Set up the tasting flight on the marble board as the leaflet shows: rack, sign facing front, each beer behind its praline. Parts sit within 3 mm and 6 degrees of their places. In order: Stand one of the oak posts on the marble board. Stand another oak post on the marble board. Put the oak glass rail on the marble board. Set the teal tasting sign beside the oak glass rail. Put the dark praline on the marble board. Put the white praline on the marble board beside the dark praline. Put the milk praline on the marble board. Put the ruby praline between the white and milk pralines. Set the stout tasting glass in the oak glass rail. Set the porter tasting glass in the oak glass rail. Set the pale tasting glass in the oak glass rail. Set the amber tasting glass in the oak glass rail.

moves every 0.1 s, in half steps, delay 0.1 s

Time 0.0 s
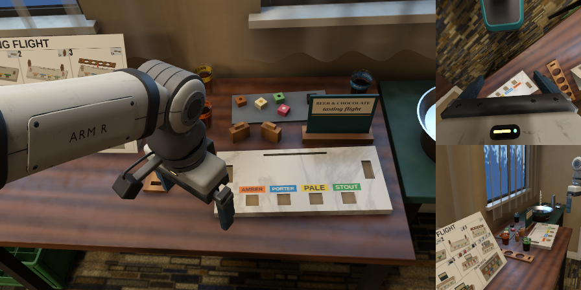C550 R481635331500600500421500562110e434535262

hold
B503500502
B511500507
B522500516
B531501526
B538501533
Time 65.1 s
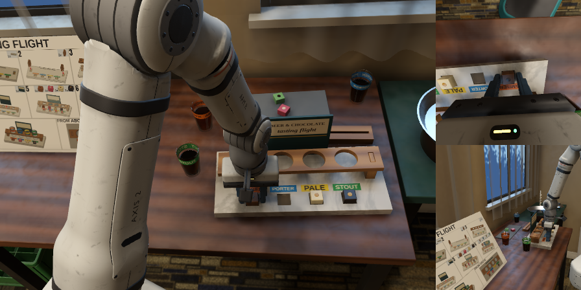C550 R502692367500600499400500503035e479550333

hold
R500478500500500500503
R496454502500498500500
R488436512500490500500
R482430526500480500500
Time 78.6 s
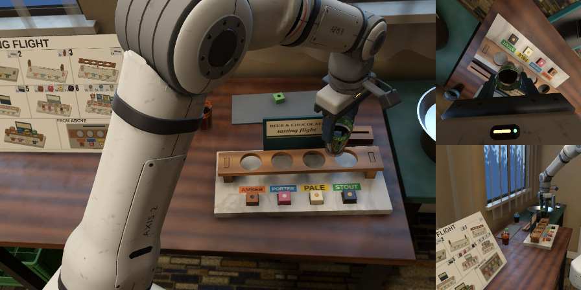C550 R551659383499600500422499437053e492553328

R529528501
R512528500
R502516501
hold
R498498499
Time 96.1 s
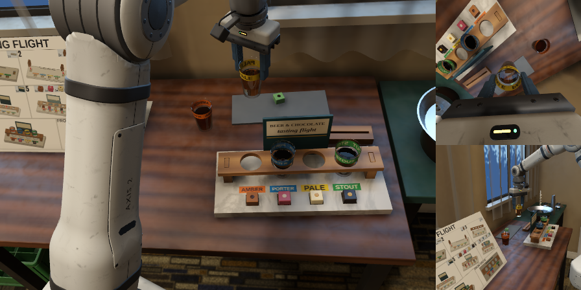C550 R509643415500600500419500559053e472550336

R555468424500506500500
R557474422498506499500
R557488422498506499500
R557500425500506500500
R556518434500506500500
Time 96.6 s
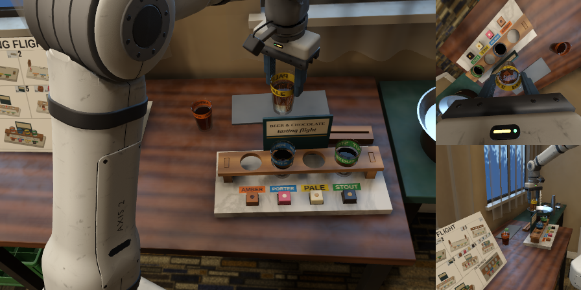C550 R525638393499600500422499563053e475544323

R551536447498506499500
R547556465498504499500
R543570479500504500500
R532578489
R518574497500502500500
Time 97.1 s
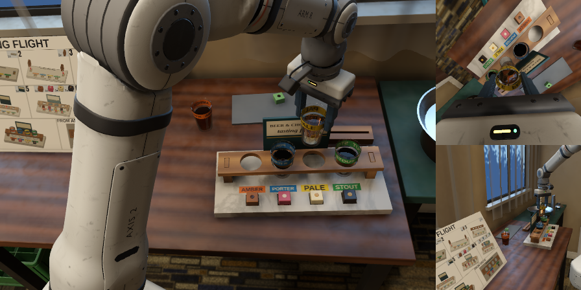C550 R537655384499600500425499566053e483548325

R509558501
R503540499
R501520498
hold
hold
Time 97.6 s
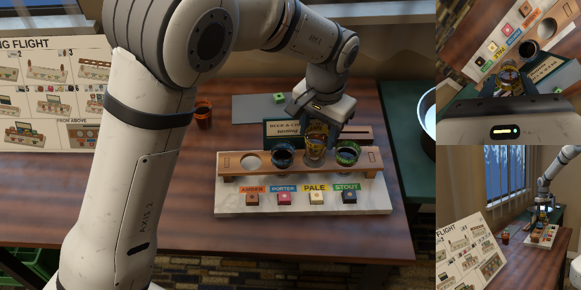C550 R538664384499600500425499567053e487551328

hold
hold
R499510502
R499522502
R500530500
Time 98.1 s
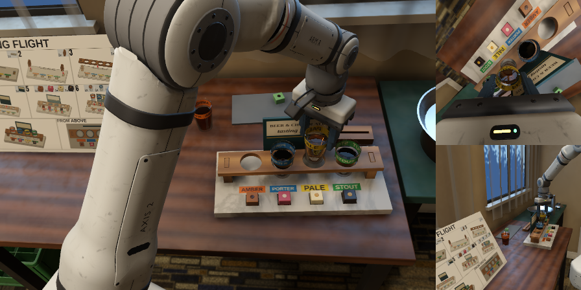C550 R538667384499600500425500567053e488552329

R500530500
R498530499
R498530499
R500526500
R500520500
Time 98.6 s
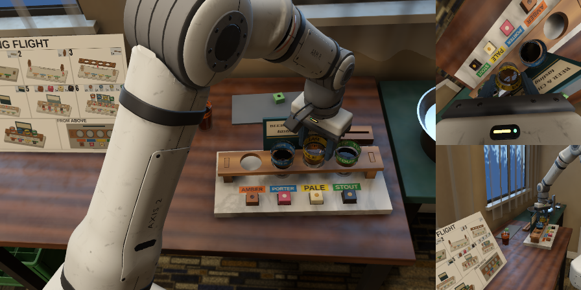C550 R538675384499600500425499567053e491555333

R500514500
R498512499
hold
hold
R500500500
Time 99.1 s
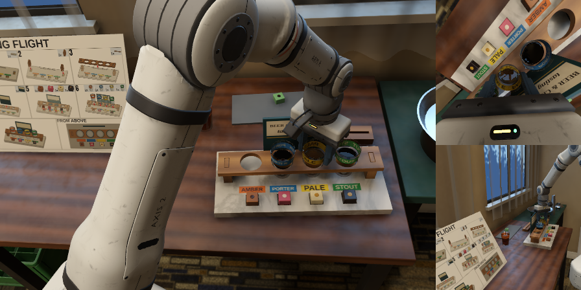C550 R538678384499600500425500566053e492556334

hold
R500500500500500500510
R500500500500500500508
hold
hold
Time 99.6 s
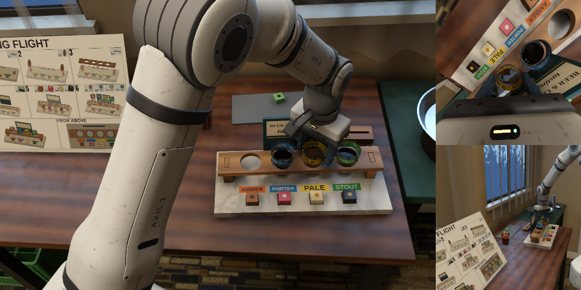C550 R538678384499600500425500566063e492556334

hold
hold
hold
hold
R500478500
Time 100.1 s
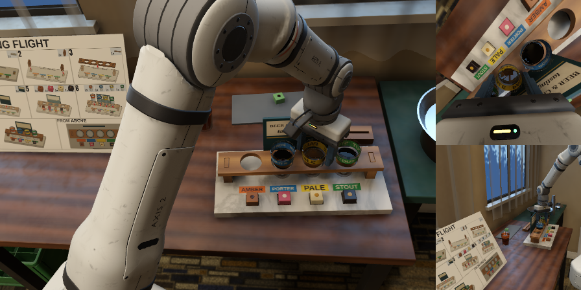C550 R538678384499600500425500566061e492556334

R498458499
R490452497
R479458496500498500500
R454466495500496500500
R433472495500494500500
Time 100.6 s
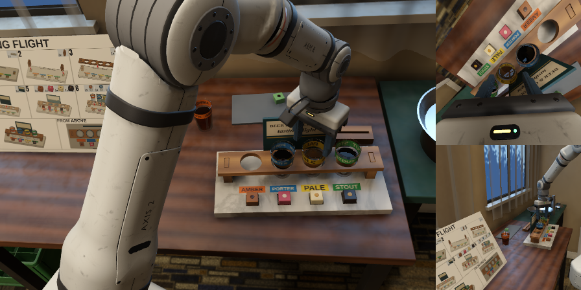C550 R533667384500600500424500565061e485550328

R420480501500492500500
R418488509500492500509
R414494523
R410498537499496502500
R408504552
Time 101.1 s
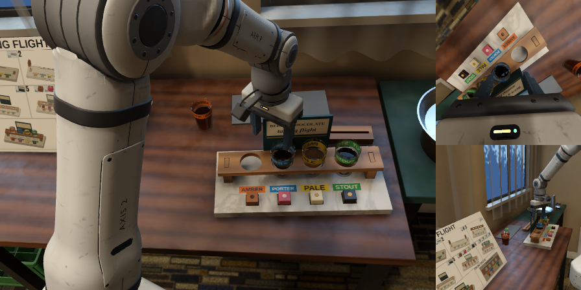C550 R510664388500600500421500561070e473545327

R411508566
R417510576
R421512583500502500500
R427514589
R432516592
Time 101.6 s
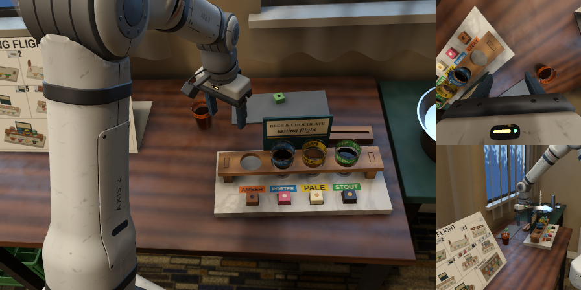C550 R487667409500600499421501561070e465550340

R438516591
R445518586
R461522565502502501500
R476524539
R490514517
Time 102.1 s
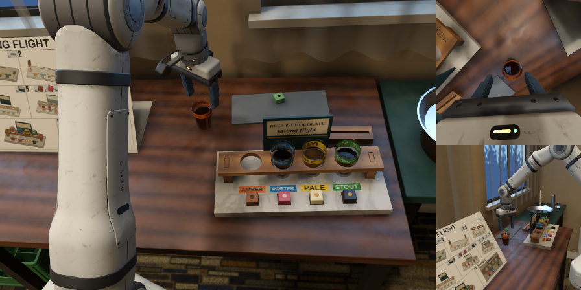C550 R475673429500600499422501562070e461560354

hold
hold
hold
hold
hold
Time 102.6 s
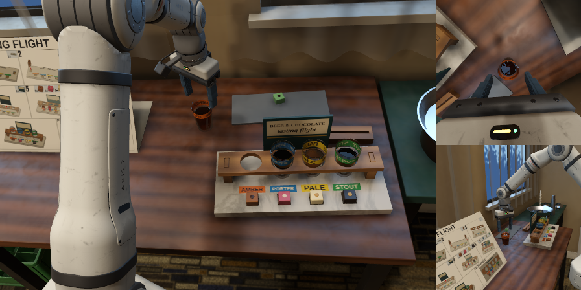C550 R474673430500600500421500562070e461560354

hold
R498522499
R498544499
R498550499
R500542500500500500475
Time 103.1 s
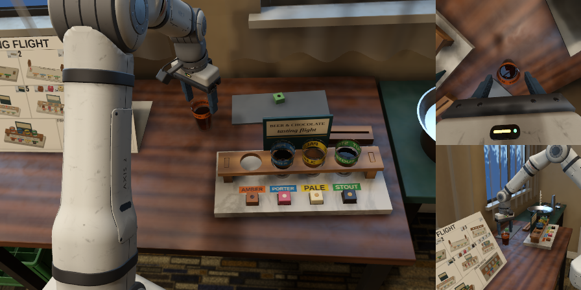C550 R474681429500600499421500562070e462563358

R501522498
hold
hold
hold
hold
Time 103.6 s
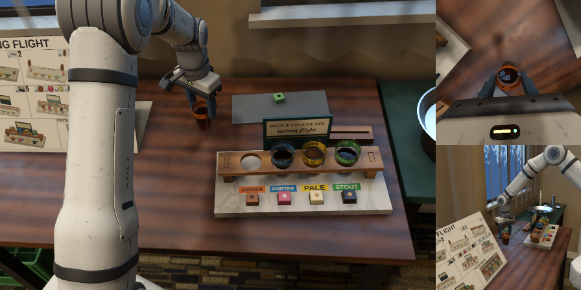C550 R474684429500600499422500562054e462565359

hold
hold
R502478497
R506456490
R521450473
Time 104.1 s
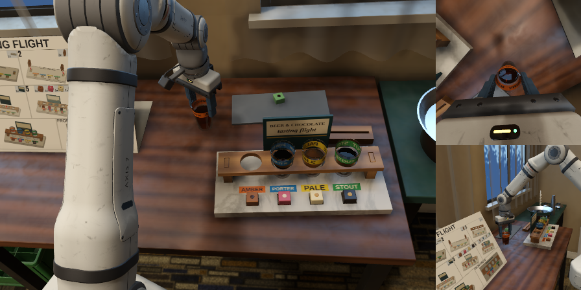C550 R475679428500600500421500562053e462562356

R536454456500502500500
R547456442
R552454433500502500500
R556454431500504500500
R557456429
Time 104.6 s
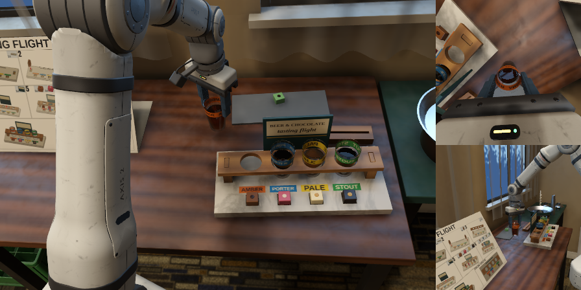C550 R487667413500600500423499564053e466551341

R554462425498504499500
R553468424498504499500
R547476423
R540484426500502500500
R528496438500504500500
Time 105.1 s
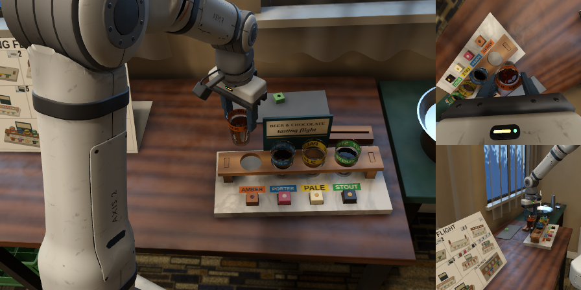C550 R501659392500600500425499566053e468543325

R519508453
R511522474
R504528489
R502520497
R500506500
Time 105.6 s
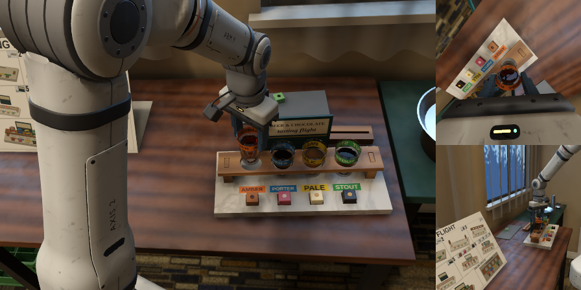C550 R503664385500600500425500567053e470543324

hold
hold
hold
hold
R500510500
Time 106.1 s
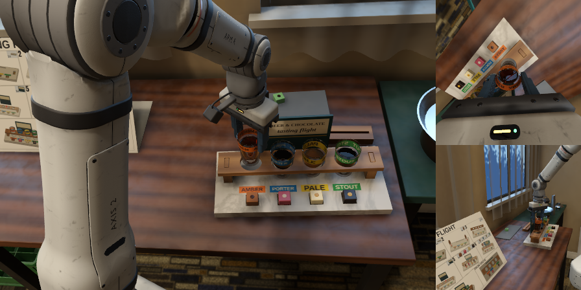C550 R503664385500600500425500567053e470543324

R499522502
R499528502
R498530499
R498532499
R500530500
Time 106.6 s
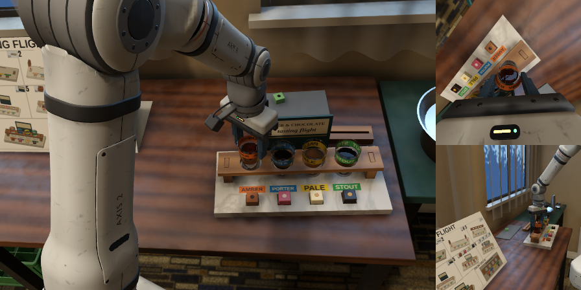C550 R503672385500600500425500567053e472546329

R500524500
R500518500
R500514500
R500512500
R500506500
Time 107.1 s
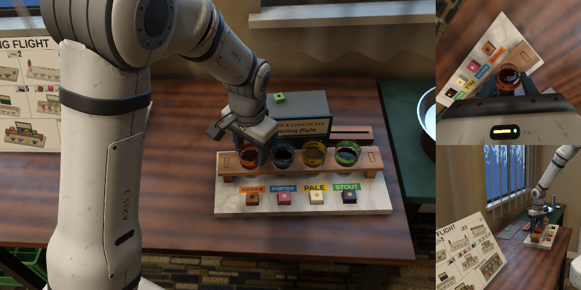C550 R503678385500600500425500567053e474548332

hold
hold
hold
R501500498500500500510
R501500498500500500507
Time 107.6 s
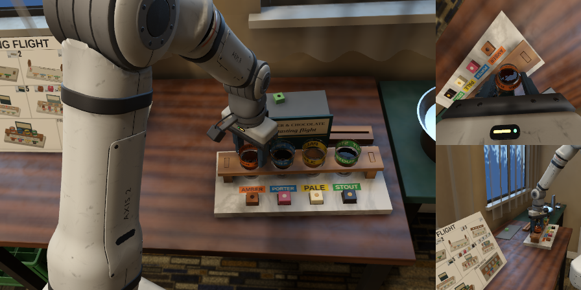C550 R503678385500600500425500567053e474548332

hold
hold
hold
hold
hold
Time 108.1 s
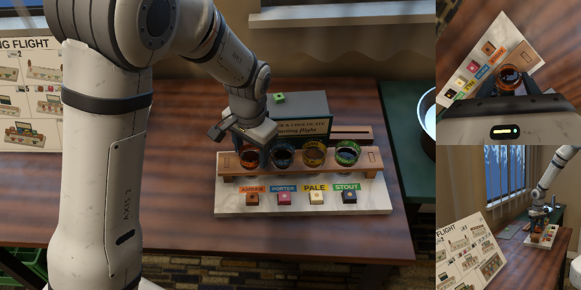C550 R503678385500600500425500567060e474548332

hold
hold
R500476500500500500530
R500450500
R498426499
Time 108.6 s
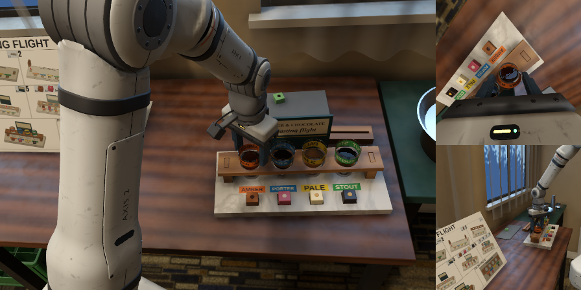C550 R503673385500600500425500567066e472546329

R500412500
R500406500
R500406500
R498424499
R498446499
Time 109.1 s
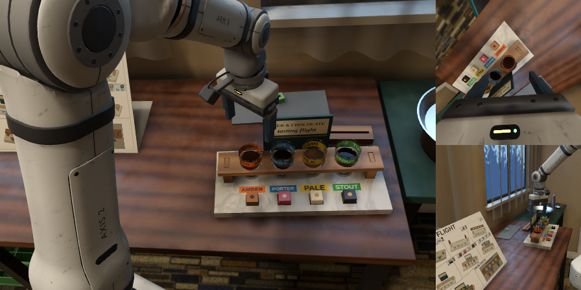C550 R503649385500600500425500567090e465540316

R500474500
R502492501
hold
hold
hold
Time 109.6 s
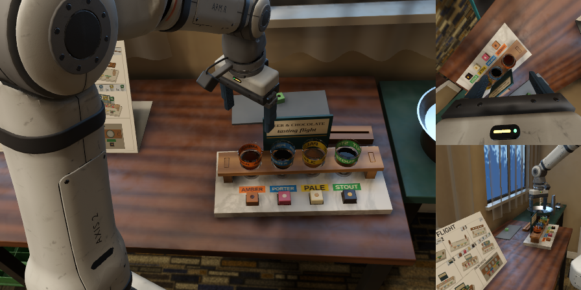C550 R503645385500600500425500567090e465539315

hold
hold
R500502500
hold
hold
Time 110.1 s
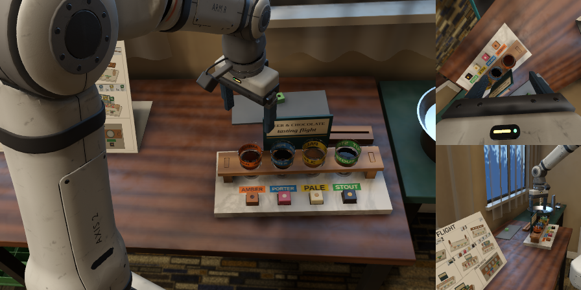C550 R503646385500600500425500567090e465539315

hold
hold
hold
hold
hold
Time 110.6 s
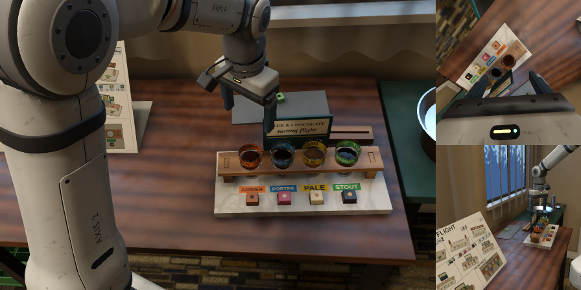C550 R503646385500600500425500567090e465539315

hold
hold
hold
hold
hold
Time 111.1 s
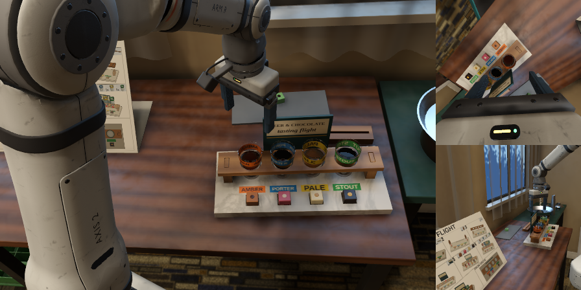C550 R503646385500600500425500567090e465539315

hold
hold
hold
hold
hold
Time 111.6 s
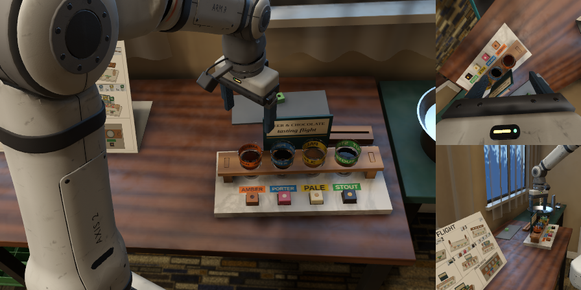C550 R503646385500600500425500567090e465539315

done
